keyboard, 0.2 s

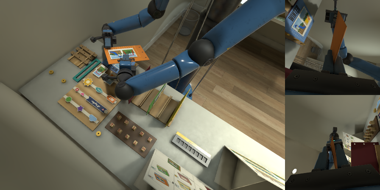R -133 581 561, 14 -29 -95, -1 96 -29, 23. L -37 558 485, -3 27 96, 2 -96 27, 6. Base. Camera 788, 7 89 46, 100 -8 0

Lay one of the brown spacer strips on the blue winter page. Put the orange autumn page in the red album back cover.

R> x23 L> x6
